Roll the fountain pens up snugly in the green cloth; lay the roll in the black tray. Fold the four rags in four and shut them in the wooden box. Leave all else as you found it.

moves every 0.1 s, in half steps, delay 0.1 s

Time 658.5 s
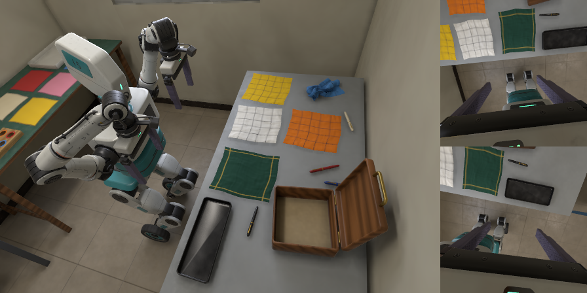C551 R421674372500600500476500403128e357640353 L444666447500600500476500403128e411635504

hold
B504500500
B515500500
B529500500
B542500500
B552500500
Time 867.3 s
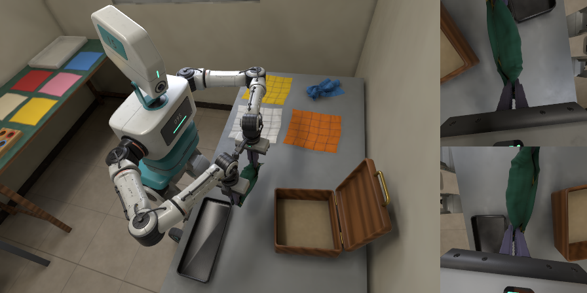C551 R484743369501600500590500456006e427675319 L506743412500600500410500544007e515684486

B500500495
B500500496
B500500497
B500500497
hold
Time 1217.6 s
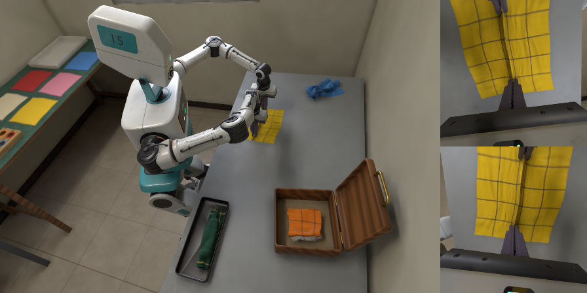C551 R510765474500600500593500464002e492674404 L526765516500600500406500535002e466684560

R498482500 L498482502
R498480502500498502500 L498480502
R498478502 L496478501500498500500
R498478502 L496476501
R496476501 L496476501
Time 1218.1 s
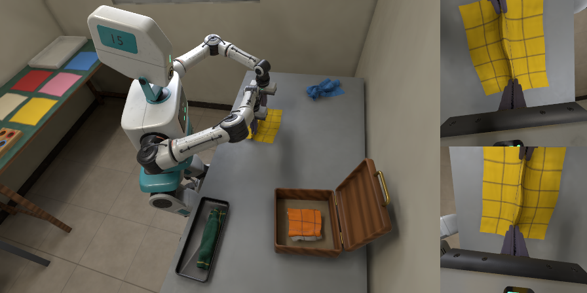C551 R509760474500600500594501465002e492671404 L525760516500600500406500535002e466682561

R496474501500498500500 L496476501
R496474501 L494474501500498502500
R496476501 L494474501
R496474499498498500500 L494474501
R495474497 L490474500500498500500
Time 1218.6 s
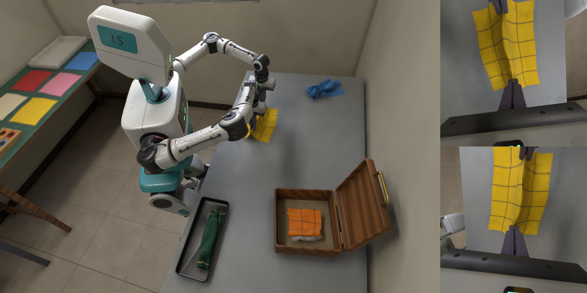C551 R508753474500600500594500466002e491668403 L523753516500600500406500534002e464679562

R491474496e496478491 L488474498
R488472489502498502500e497476485 L488472491
R485472483 L483472484
R483472476 L480470477502498502500e503482495
R480470471500498502500 L477470473e506476491
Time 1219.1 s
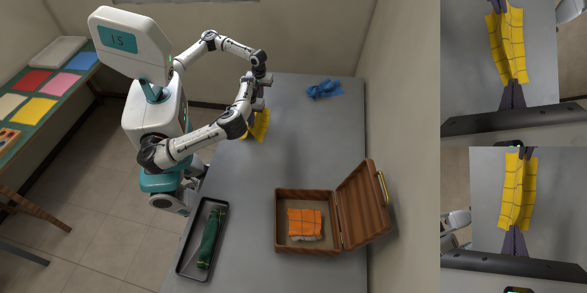C551 R506745472499600501595501468002e491662400 L520745514500600500406500533002e463676564

R478470469 L476472468502498502500e508484490
R477472464499498504500 L475474466501498504500e508488490
R475476462 L473476462
R474478460501498504500 L472476459500498502500
R474480460 L472478459500498502500
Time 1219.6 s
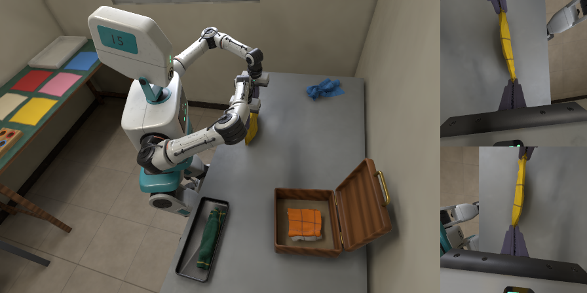C551 R500738463498600501595502469002e490657389 L513738505498600501405498531002e465672561

R476482460500498502500 L473482462501498504500
R475486462499498504500 L473488464
R475490462 L473490464500498502500
R477492464502498502500e490488461 L475492466500498502500
R476494466502498502500 L475494466
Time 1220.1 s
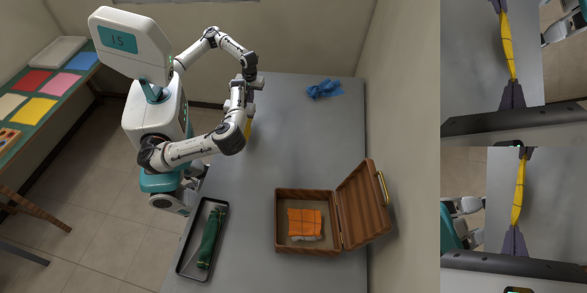C551 R493733452495600501595505470002e489654377 L506733495496600501405496529002e468669557

R477496464500498502500 L475496466500498502500
R477496464500498502500 L475496464
R477494464500498502500 L473496464502498502500
R475496462500498502500 L473496464502498502500e513484476
R476496460500498502500 L473496462500498502500e513488478
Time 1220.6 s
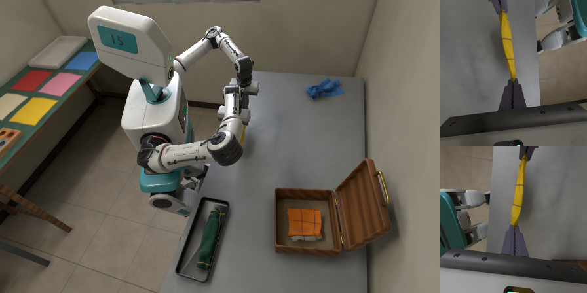C551 R487732442494600502596506472002e486652366 L499732485494600502404494528002e472668552

R475496462499498504500 L473496462500498502500e513492478
R475498462499496504500 L471498463
R475498462 L473498464500498502500
R475498462 L473496464500498502500
R473498464500498502500 L473498464500498502500
